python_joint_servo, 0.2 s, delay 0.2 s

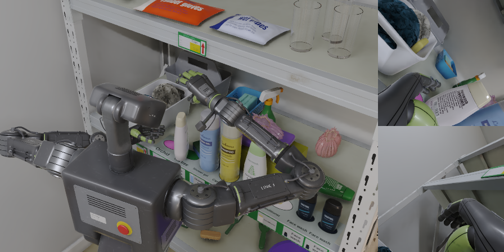R joints 87 49 -67 122 62 -15 21, 445 15 338, 50 71 -49, 3 55 84, 59, tips 15 10 124, 21 84 126, 4 84 126, -12 84 122, -27 87 109. L joints 37 74 -62 126 119 9 44, 444 138 111, 17 -98 -1, -97 -17 15, 96, tips 15 12 123, 21 -105 124, 4 -106 125, -12 -106 122, -28 -104 102. Torso joints 450. Base. Camera -665 -522 1065, 74 35 -58, 42 -91 -1
right.servo_j([1.514, 0.863, -1.161, 2.137, 1.081, -0.266, 0.366])
right.gripper.move(0.059)
right.move_thumb(0.015, 0.010, 0.124)
right.move_index(0.021, 0.084, 0.126)
right.move_middle(0.004, 0.084, 0.126)
right.move_ring(-0.012, 0.084, 0.122)
right.move_little(-0.027, 0.087, 0.109)
left.servo_j([0.653, 1.298, -1.089, 2.196, 2.082, 0.156, 0.766])
left.gripper.move(0.096)
left.move_thumb(0.015, 0.012, 0.123)
left.move_index(0.021, -0.105, 0.124)
left.move_middle(0.004, -0.106, 0.125)
left.move_ring(-0.012, -0.106, 0.122)
left.move_little(-0.028, -0.104, 0.102)
torso.move(0.450)
base.move(0.000, 0.000, 0.000)

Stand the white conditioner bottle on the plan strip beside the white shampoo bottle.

right.servo_j([1.764, 0.699, -1.373, 1.957, 1.371, -0.578, 0.175])
right.move_index(0.021, 0.083, 0.126)
right.move_ring(-0.012, 0.085, 0.122)
left.servo_j([0.649, 1.298, -1.086, 2.196, 2.077, 0.156, 0.768])
left.move_index(0.021, -0.105, 0.125)
left.move_little(-0.027, -0.104, 0.102)
